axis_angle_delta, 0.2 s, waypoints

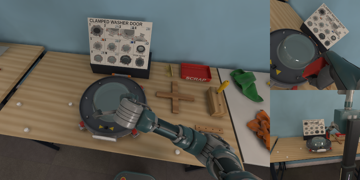R 394 81 1045, 2 -4 -100, 97 23 2, 36, tips 14 20 125, 21 71 125, 4 71 125, -12 65 121, -27 88 110. Base. Camera 124 7 1605, 56 7 -82, 13 -99 0

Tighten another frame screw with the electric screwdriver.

position: 0.1 -0.1 -0.3; gripper: 2.1; thumb: 0.3 3.0 -0.9; index: -0.1 -1.8 -0.5; middle: 0.0 -1.1 -0.4; ring: 0.0 0.0 0.0; little: 0.0 0.1 0.0
